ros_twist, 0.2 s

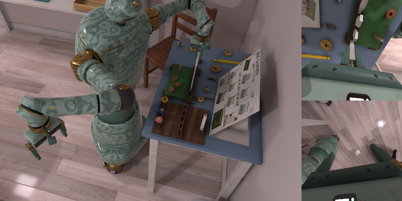R 242 -565 227, 0 0 -100, 0 -100 0, 110. L 368 340 118, 0 0 -100, -93 -36 0, 13. Base. Camera 799 -743 1038, -37 54 -76, 80 59 3

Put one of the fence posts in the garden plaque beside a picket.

right_twist: {linear: {x: 0.000, y: 0.000, z: 0.000}, angular: {x: 0.00, y: 0.00, z: 0.00}}
right_gripper: {position: 0.110}
left_twist: {linear: {x: 0.003, y: -0.001, z: -0.026}, angular: {x: 0.00, y: 0.00, z: 0.00}}
left_gripper: {position: 0.000}
cmd_vel: {linear: {x: 0.000, y: 0.000}, angular: {z: 0.00}}
